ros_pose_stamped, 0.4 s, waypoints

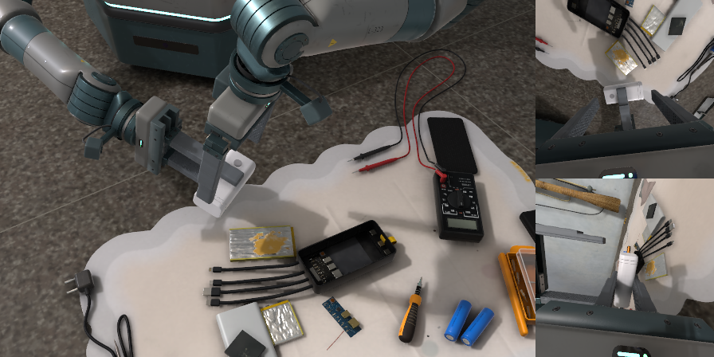R 602 235 113, 25 94 -26, -6 -25 -97, 32. L 610 240 174, -6 -24 -97, 97 -26 1, 122. Camera 1084 409 737, -62 -15 -77, -24 97 0
right_pose: {position: {x: 0.6022, y: 0.2348, z: 0.1131}, orientation: {x: -0.786, y: 0.100, z: -0.079, w: 0.605}}
right_gripper: {position: 0.0323}
left_pose: {position: {x: 0.6105, y: 0.2401, z: 0.1736}, orientation: {x: 0.787, y: 0.604, z: -0.098, w: 0.079}}
left_gripper: {position: 0.1219}

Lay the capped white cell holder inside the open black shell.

right_pose: {position: {x: 0.6023, y: 0.2346, z: 0.1130}, orientation: {x: -0.786, y: 0.100, z: -0.079, w: 0.605}}
right_gripper: {position: 0.0222}
left_pose: {position: {x: 0.6051, y: 0.2290, z: 0.1337}, orientation: {x: 0.785, y: 0.606, z: -0.100, w: 0.078}}
